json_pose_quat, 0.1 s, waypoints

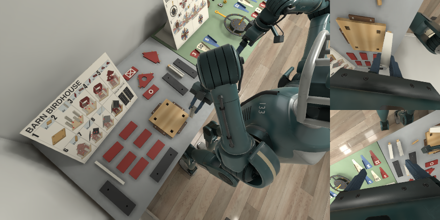R 331 -180 303, 0 0 -100, 0 100 0, 110. L 291 118 135, -18 50 -85, -98 -15 12, 23. Base. Camera 213 465 819, 22 -32 -92, -66 -75 10
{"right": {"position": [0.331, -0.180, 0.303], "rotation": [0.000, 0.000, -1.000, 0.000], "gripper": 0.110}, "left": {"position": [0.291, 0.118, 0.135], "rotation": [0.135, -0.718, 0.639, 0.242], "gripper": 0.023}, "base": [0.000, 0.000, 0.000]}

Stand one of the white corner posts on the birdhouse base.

{"left": {"position": [0.314, 0.127, 0.127], "rotation": [0.203, -0.731, 0.602, 0.251], "gripper": 0.000}, "base": [0.001, 0.000, 0.000]}
